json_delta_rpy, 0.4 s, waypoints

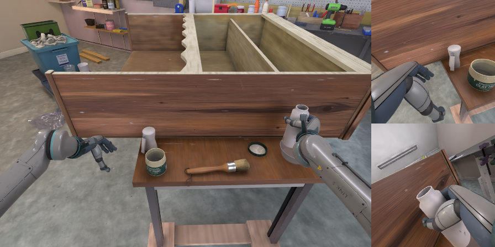R 850 -67 171, 72 62 -31, 67 -74 6, 27, tips 19 25 125, 24 70 122, 3 66 125, -12 72 119, -27 79 107. L 472 487 78, 20 -34 -92, -86 -52 0, 79, tips 10 -1 122, 21 -95 122, 4 -95 123, -13 -95 120, -28 -94 102. Camera 129 36 616, 72 33 -61, 42 -91 0

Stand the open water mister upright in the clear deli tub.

{"right": {"position": {"x": 24.3, "y": -40.0, "z": -14.5}, "rotation": {"roll": 2.8, "pitch": 0.2, "yaw": -2.6}, "grip": 0.14, "thumb": {"thumb_x": -0.9, "thumb_y": 39.0, "thumb_z": -13.1}, "index": {"index_x": -1.3, "index_y": -15.8, "index_z": -3.5}, "middle": {"middle_x": 0.8, "middle_y": -12.4, "middle_z": -4.1}, "ring": {"ring_x": 1.0, "ring_y": -7.0, "ring_z": -0.7}, "little": {"little_x": 1.3, "little_y": -5.2, "little_z": 0.6}}, "left": {"position": {"x": -0.1, "y": -0.1, "z": 0.2}, "thumb": {"thumb_x": 0.3, "thumb_y": 0.9, "thumb_z": -0.1}, "index": {"index_x": -0.1, "index_y": 0.0, "index_z": 0.2}, "middle": {"middle_x": 0.0, "middle_y": -0.5, "middle_z": 0.7}, "ring": {"ring_x": -0.2, "ring_y": -0.3, "ring_z": -0.4}, "little": {"little_x": 0.0, "little_y": 0.3, "little_z": 0.1}}}
